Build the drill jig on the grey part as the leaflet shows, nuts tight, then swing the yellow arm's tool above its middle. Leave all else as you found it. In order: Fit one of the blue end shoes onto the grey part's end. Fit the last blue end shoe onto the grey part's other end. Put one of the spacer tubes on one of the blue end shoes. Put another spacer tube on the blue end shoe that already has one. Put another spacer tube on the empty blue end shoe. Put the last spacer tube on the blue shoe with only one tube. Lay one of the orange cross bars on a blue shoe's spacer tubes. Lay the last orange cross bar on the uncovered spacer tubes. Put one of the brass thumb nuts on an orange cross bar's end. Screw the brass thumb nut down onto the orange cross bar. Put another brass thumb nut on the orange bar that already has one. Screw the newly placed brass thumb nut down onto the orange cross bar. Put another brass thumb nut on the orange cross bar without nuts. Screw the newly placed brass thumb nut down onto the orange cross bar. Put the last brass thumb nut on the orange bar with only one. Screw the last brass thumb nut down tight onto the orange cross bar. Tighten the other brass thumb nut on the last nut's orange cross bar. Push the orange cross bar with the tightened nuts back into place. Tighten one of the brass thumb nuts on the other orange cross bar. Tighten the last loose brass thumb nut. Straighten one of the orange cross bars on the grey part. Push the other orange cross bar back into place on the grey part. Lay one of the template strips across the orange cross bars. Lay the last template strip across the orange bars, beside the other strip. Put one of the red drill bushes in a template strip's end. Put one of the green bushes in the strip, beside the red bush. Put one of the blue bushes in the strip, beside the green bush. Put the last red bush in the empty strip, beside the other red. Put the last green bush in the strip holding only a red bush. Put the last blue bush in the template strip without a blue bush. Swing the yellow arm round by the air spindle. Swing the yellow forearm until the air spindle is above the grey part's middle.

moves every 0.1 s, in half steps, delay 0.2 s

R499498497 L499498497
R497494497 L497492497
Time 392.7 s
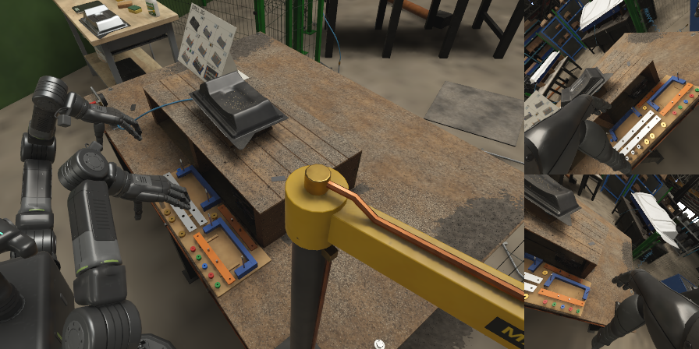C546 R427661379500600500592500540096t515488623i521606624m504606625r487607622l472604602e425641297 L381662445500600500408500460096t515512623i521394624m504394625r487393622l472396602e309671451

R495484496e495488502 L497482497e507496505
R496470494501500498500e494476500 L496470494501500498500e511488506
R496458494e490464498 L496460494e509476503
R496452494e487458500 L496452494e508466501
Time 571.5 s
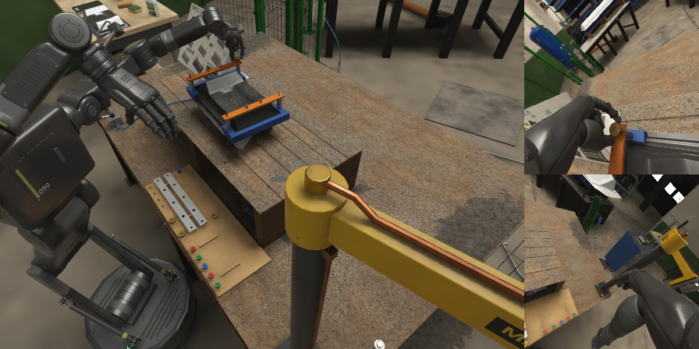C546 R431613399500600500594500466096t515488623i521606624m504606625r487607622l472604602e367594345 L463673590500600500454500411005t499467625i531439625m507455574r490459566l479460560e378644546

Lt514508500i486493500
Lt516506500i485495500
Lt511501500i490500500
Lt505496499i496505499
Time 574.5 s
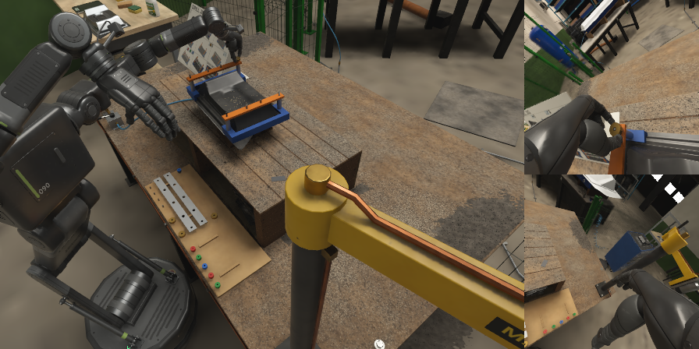C546 R431613399499600500594500466096t515488623i521606624m504606625r487607622l472604602e367594345 L463673591500600500454500411011t516471625i515434626m507455574r490459566l479460560e378644546

Lt493492499i506509498
Lt494491499i506510498
L497498497t496491499i504511498
Lt498491499i502510498
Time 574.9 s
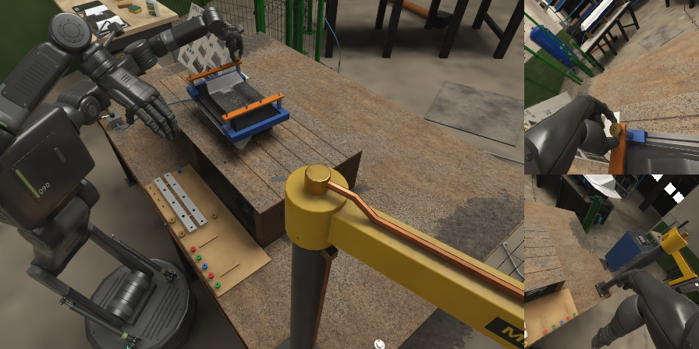C546 R431613399500600500594500466096t515488623i521606624m504606625r487607622l472604602e367594345 L463673591500600500454500411008t508469625i523436626m507455574r490459566l479460560e378644546

Lt496499500i503503500
Lt495502500i504499500
Lt495503500
Lt500505500i499495500
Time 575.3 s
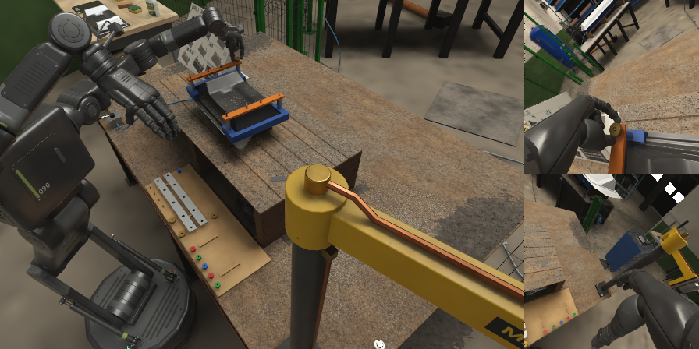C546 R431613399500600500594500466096t515488623i521606624m504606625r487607622l472604602e367594345 L463673591500600500454500411003t502466625i530439626m507455574r490459566l479460560e378644546

Lt508508500i492493500
Lt515508500i485493500
Lt516506500i486495500
Lt510500499i491500499
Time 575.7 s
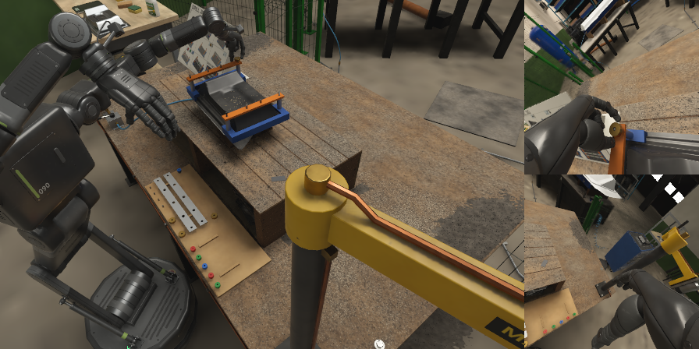C546 R431613399500600500594500466096t515488623i521606624m504606625r487607622l472604602e367594345 L463673591500600500454500411013t505472625i526433626m507455574r490459566l479460560e378644546

Lt504495499i497505499
Lt501491499i500509499
Lt499492499i502509499
Lt498494499i501507499
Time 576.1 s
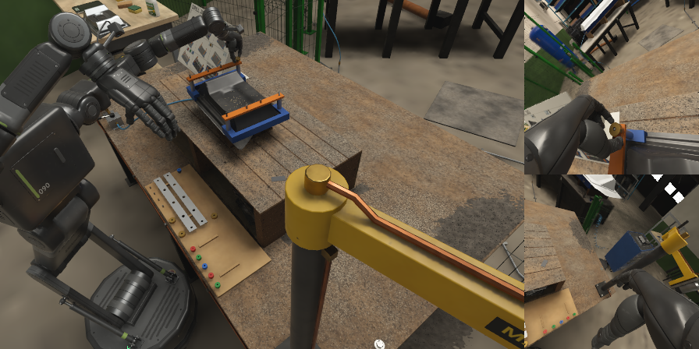C546 R431613399500600500594500466096t515488623i521606624m504606625r487607622l472604602e367594346 L463673591500600500454500411013t517472624i515433625m507455574r490459566l479460560e378644546

Lt498495499i502507499
Lt496494499i503507498
Lt495494499i505507498
Lt494493499i505508498
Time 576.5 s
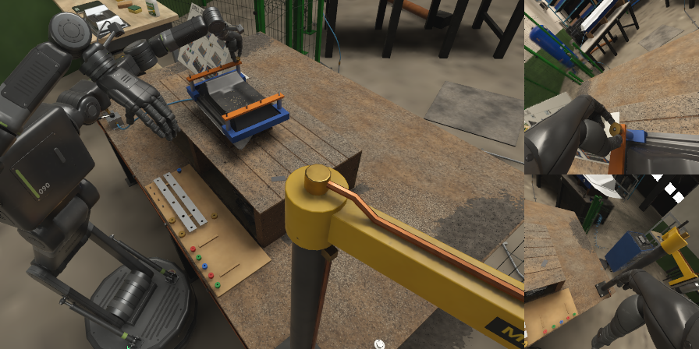C546 R431613399499600500594500466096t515488623i521606624m504606625r487607622l472604602e367594346 L463673591500600500454500411011t516471625i516435626m507455574r490459566l479460560e378644546

Lt494492499i505509498
Lt495492499i504509498
Lt497492499i503509498
Lt496499500i502503500
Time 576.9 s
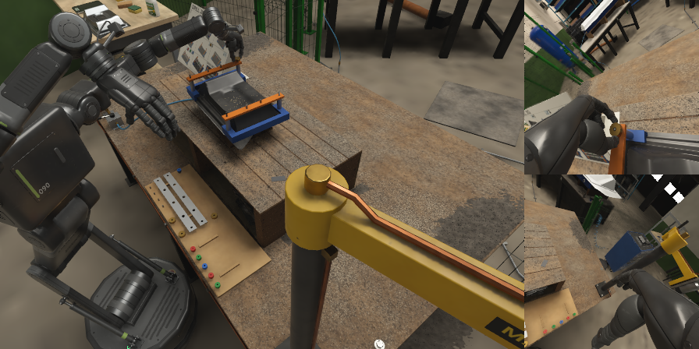C546 R431613399500600500594500466096t515488623i521606624m504606625r487607622l472604602e367594345 L463673591500600500454500411008t507468625i524436626m507455574r490459566l479460560e378644546

Lt496502500i503500500
Lt495504500i503498500
Lt498504500i501497500
Lt504506500i495495500
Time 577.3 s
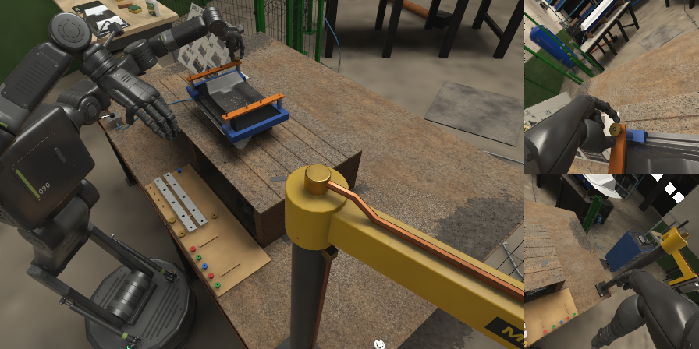C546 R431613399500600500594500466096t515488623i521606624m504606625r487607622l472604602e367594345 L463673591500600500454500411008t502469625i529437626m507455574r490459566l479460560e378644546

Lt511506500i489494500
Lt515504500i487496500
Lt511501499i491500499
Lt506496499i497504499
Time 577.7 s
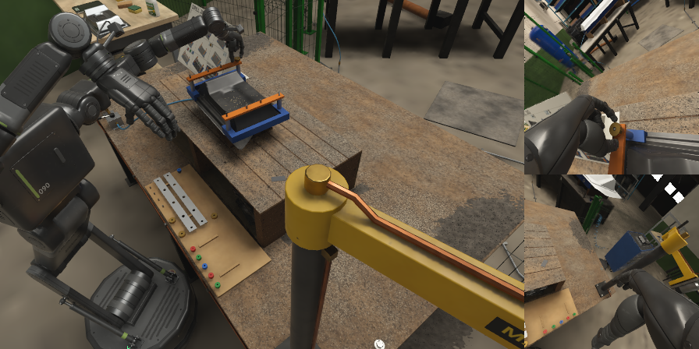C546 R431613399500600500594500466096t515488623i521606624m504606625r487607622l472604602e367594345 L463673591500600500454500411018t512476625i519430626m507455574r490459566l479460560e378644546

Lt502493499i500508499
Lt500491499i501509499
Lt498494499
hold
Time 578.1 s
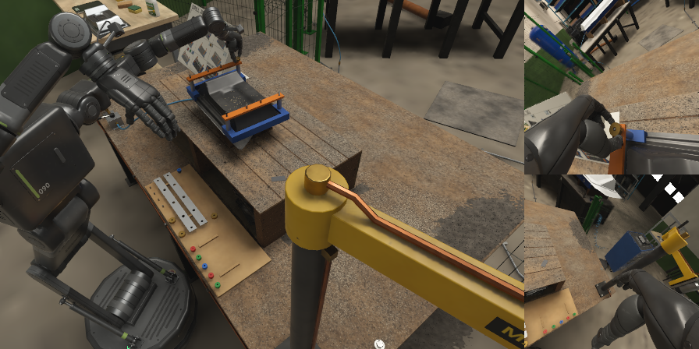C546 R431613399500600500594500466096t515488623i521606624m504606625r487607622l472604602e367594346 L463673591500600500454500411011t518471624i515435625m507455574r490459566l479460560e378644546

Lt498495499
Lt498495499
Li502506498
Lt497495499
Li503507499
Lt497494499
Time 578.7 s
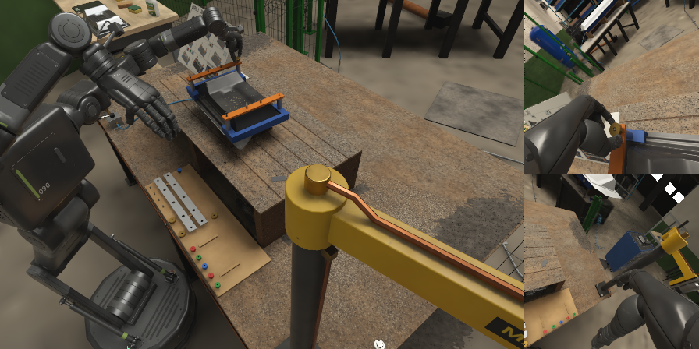C546 R431613399499600500594500466096t515488623i521606624m504606625r487607622l472604602e367594345 L463673591500600500454500411011t516471624i516435625m507455574r490459566l479460560e378644546

hold
Lt498502500i500499499
Lt498505500i501496499
Lt499505500
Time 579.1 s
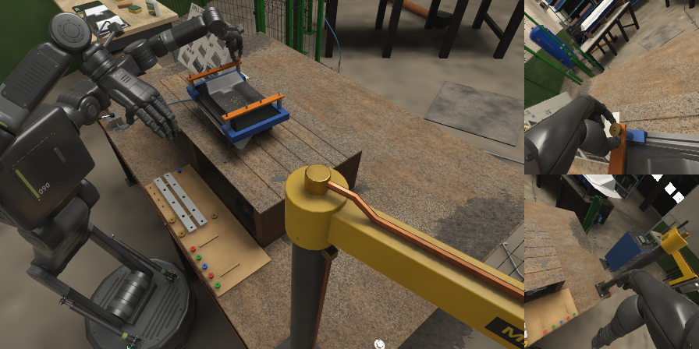C546 R431613399500600500594500466096t515488623i521606624m504606625r487607622l472604602e367594345 L463673591500600500454500411011t514471625i518434626m507455574r490459566l479460560e378643546

Lt501504500i499497500
Lt503502500i497498500
Lt505501500i496499500
hold
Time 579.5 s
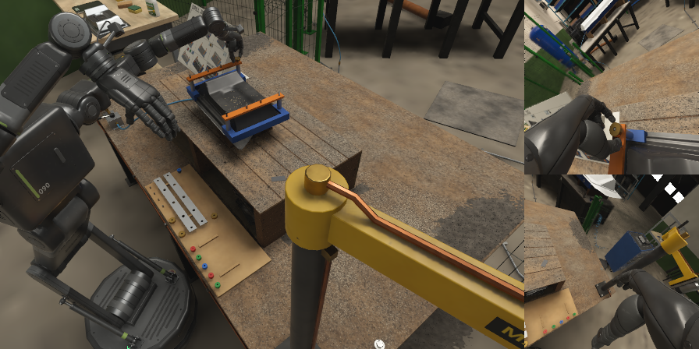C546 R431613399500600500594500466096t515488623i521606624m504606625r487607622l472604602e367594345 L463673591500600500454500411019t514476625i517430625m507455574r490459566l479460560e378644546

Lt502497500i499503500
Lt500493499i500507500
Lt500490499i501510499
Lt498492499i501508499
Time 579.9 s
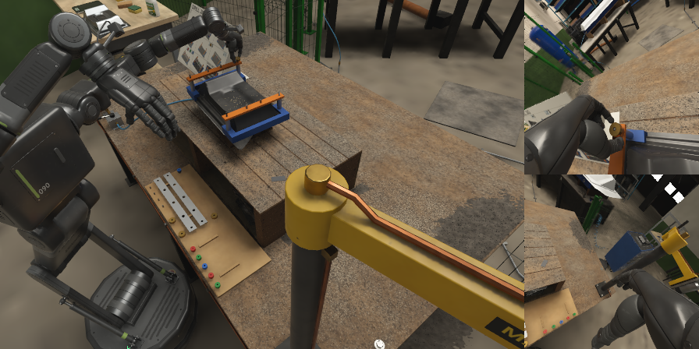C546 R431613399500600500594500466096t515488623i521606624m504606625r487607622l472604602e367594346 L463673591500600500454500411015t518474624i515433625m507455574r490459566l479460560e378644546

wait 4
Lt498495499
hold
Li502507499
hold
Lt500501500i501500500
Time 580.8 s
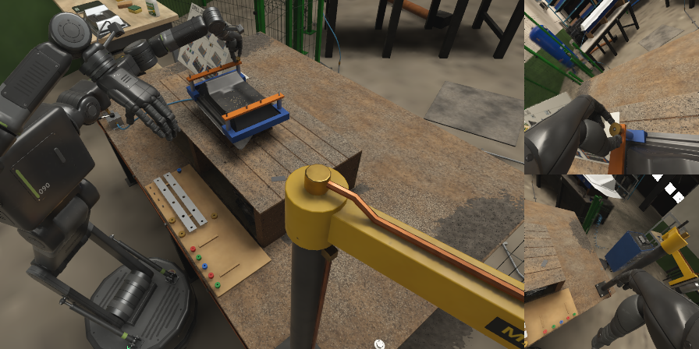C546 R431613399499600500594500466096t515488623i521606624m504606625r487607622l472604602e367594345 L463673591500600500454500411011t516471625i515434626m507455574r490459566l479460560e378644546

Lt500504500i500497499
Lt500505500i500496499
Lt500504500
Lt501502500i499498500
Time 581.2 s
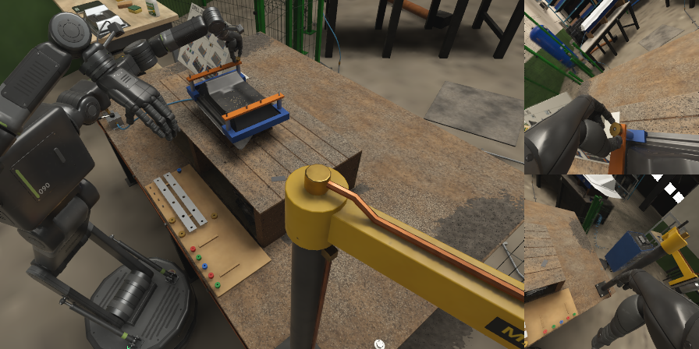C546 R431613399500600500594500466096t515488623i521606624m504606625r487607622l472604602e367594346 L463673591500600500454500411016t516474625i516432625m507455574r490459566l479460560e378644546

Lt502501500i498499501
hold
Lt501499500i499502500
Lt501495499i501506499
Lt500491499i501509499
Lt500491499i501509499
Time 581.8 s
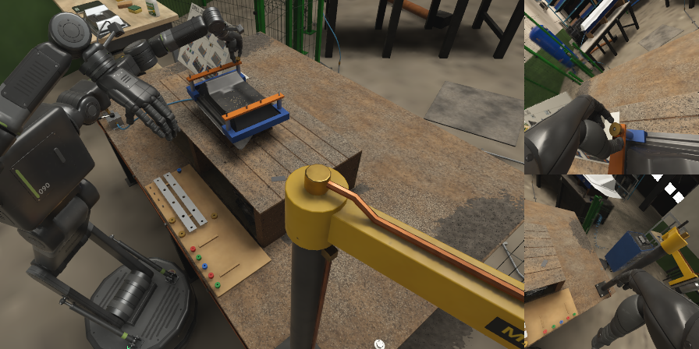C546 R431613399500600500594500466096t515488623i521606624m504606625r487607622l472604602e367594345 L463673591500600500454500411018t517476625i514431626m507455574r490459566l479460560e378644546

Lt498494499
hold
hold
Lt499495499
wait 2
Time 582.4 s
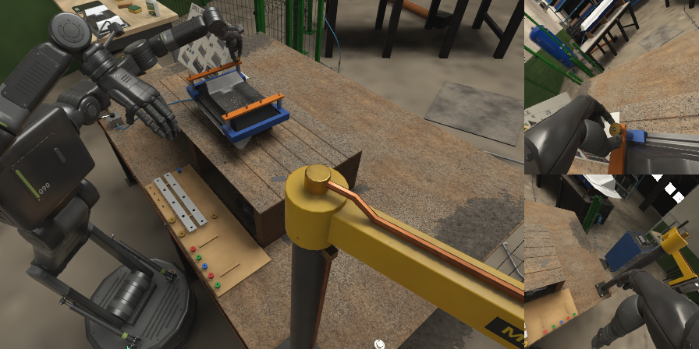C546 R431613399499600500594500466096t515488623i521606624m504606625r487607622l472604602e367594345 L463673591500600500454500411011t516471625i515434626m507455574r490459566l479460560e378644546

hold
Lt498495499
hold
Lt500497500i501504499
Lt500502500i500499499
Lt500506500i500496500
Lt500505500
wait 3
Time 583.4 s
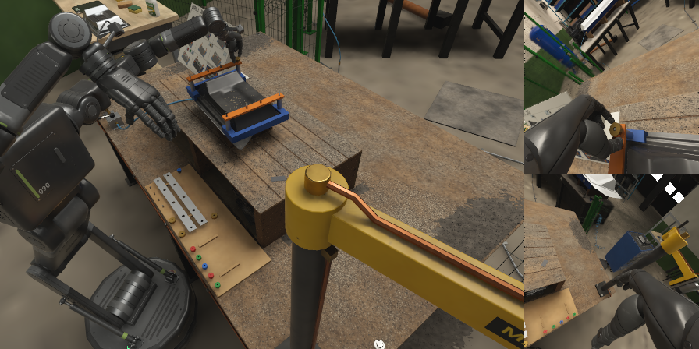C546 R431613399500600500594500466096t515488623i521606624m504606625r487607622l472604602e367594346 L463673591500600500454500411018t516476625i515431626m507455574r490459566l479460560e378644546

L497498497
Lt499500500
Lm500501500
Lr500501500
hold
L498498499
L500498500
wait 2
L497496497
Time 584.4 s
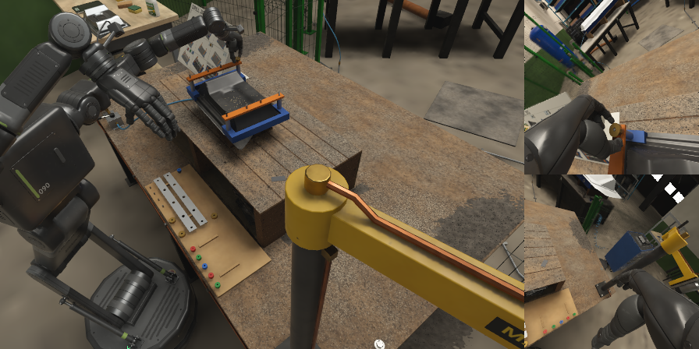C546 R431613399500600500594500466096t515488623i521606624m504606625r487607622l472604602e367594346 L463673591500600500454500411018t515476625i515431626m507456574r490460566l479460560e378642546

hold
Lt500496500i500503500m499500500
Lt500493500i500506500
Li500506500
Lt500499500i500506500
Lt500497499i500503499
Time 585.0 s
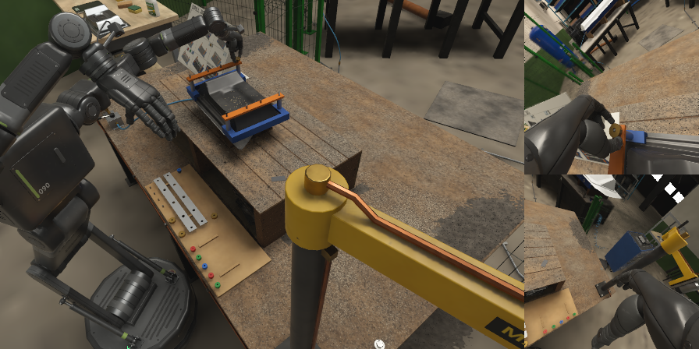C546 R431613399500600500594500466096t515488623i521606624m504606625r487607622l472604602e367594346 L463673591500600500454500411013t515473625i515434626m506456574r490460566l479460560e378642546

Lt500493498i501507498m500500498r500499498l500500498
Li501506498m500500497r500500497
Lt501492498m500500497r500500497l501500497
Lm500500497r500500497
Lm500500497l500500498
